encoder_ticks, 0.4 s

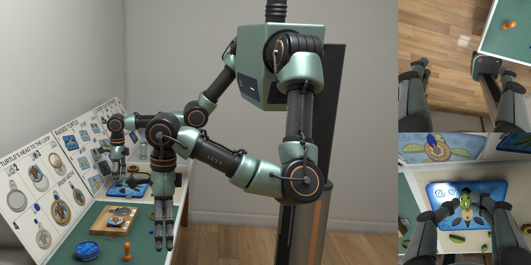R joints 29 7 59 7 -88 98, 563 -302 47, -1 0 -100, -20 -98 0, 16, tips 0 -17 145, 12 17 147, -12 17 147. L joints 3 30 116 34 -115 104, 409 345 187, 0 0 -100, 0 -100 0, 126, tips 0 75 145, 12 -74 147, -12 -74 147. Torso joints 839. Base. Camera 445 1086 615, -15 -96 -26, -99 14 4
2373,2132,2721,2123,1044,3162,16,0,-17,145,12,17,147,-12,17,147,2081,2392,3363,2431,743,3229,126,0,75,145,12,-74,147,-12,-74,147,839,0,0,2048

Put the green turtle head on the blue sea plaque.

2373,2129,2708,2117,1062,3177,2,0,-8,142,12,9,145,-12,9,144,2082,2391,3362,2431,743,3229,126,0,75,145,12,-74,147,-12,-74,147,839,0,0,2048
